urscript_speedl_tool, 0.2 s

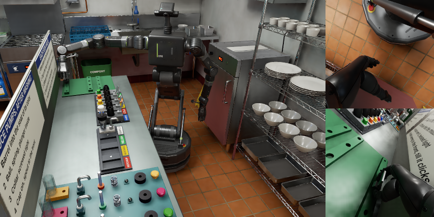R -720 757 1715, -6 100 -2, 30 0 -95, 30, tips 15 24 125, 23 69 125, 7 69 125, -10 41 66, -21 39 59. L 400 1276 2101, 12 68 72, 11 -73 67, 96, tips 15 12 123, 21 -106 124, 4 -106 125, -13 -107 122, -28 -104 102. Base. Camera 1705, 1 50 87, 100 -2 0

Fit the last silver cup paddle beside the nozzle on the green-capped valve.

speedl(in_tool([0.003, 0.001, 0.002, 0.00, 0.00, 0.00]), a=5) # right
rq_move(181) # right
set_thumb([0.000, 0.010, 0.000]) # right
set_index([0.000, -0.008, 0.000]) # right
set_middle([0.000, -0.008, 0.000]) # right
set_ring([0.000, 0.000, 0.000]) # right
set_little([0.000, 0.000, 0.000]) # right
speedl(in_tool([0.000, 0.000, 0.000, 0.00, 0.00, 0.00]), a=5) # left
rq_move(0) # left
set_thumb([0.000, 0.000, 0.000]) # left
set_index([0.000, 0.000, 0.000]) # left
set_middle([0.000, 0.000, 0.000]) # left
set_ring([0.000, 0.000, 0.000]) # left
set_little([0.000, 0.000, 0.000]) # left
set_base([0.000, 0.000, 0.00])
